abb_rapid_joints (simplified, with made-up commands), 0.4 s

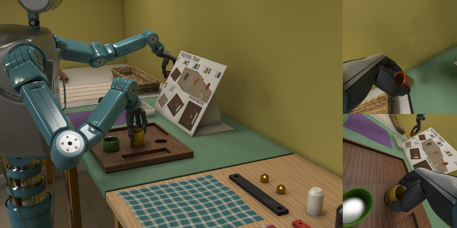R joints 34 37 -29 126 58 -84 -8, 421 -135 862, -1 0 -100, 50 87 0, 43, tips 15 13 124, 22 70 125, 4 71 126. L joints 69 45 -24 53 35 -71 18, 646 562 921, 0 0 -100, -87 -50 0, 34, tips 15 -18 125, 20 -68 125, 4 -67 125. Torso joints 250. Base. Camera 330 -1631 1400, 14 95 -30, 99 -15 -2
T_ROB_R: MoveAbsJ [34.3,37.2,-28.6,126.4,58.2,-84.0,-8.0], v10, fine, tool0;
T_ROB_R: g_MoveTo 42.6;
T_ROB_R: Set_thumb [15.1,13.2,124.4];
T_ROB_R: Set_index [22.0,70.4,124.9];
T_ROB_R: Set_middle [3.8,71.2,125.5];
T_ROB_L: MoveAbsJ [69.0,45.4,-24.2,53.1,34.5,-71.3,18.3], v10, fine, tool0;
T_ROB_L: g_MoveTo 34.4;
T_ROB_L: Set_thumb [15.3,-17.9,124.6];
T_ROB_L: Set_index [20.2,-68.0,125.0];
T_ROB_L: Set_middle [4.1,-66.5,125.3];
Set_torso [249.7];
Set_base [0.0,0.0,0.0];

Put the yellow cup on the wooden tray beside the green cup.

T_ROB_R: MoveAbsJ [33.0,37.2,-29.2,125.6,57.2,-82.4,-9.1], v30, fine, tool0;
T_ROB_R: g_MoveTo 28.0;
T_ROB_R: Set_thumb [16.1,32.6,121.9];
T_ROB_R: Set_index [21.1,58.2,122.0];
T_ROB_R: Set_middle [4.7,63.7,123.4];
T_ROB_L: MoveAbsJ [69.0,45.4,-24.2,53.2,34.5,-71.3,18.3], v10, fine, tool0;
T_ROB_L: g_MoveTo 19.8;
T_ROB_L: Set_thumb [15.3,-37.9,120.6];
T_ROB_L: Set_index [20.2,-57.0,122.0];
T_ROB_L: Set_middle [4.6,-58.8,122.5];
Set_base [0.0,-0.2,0.0];
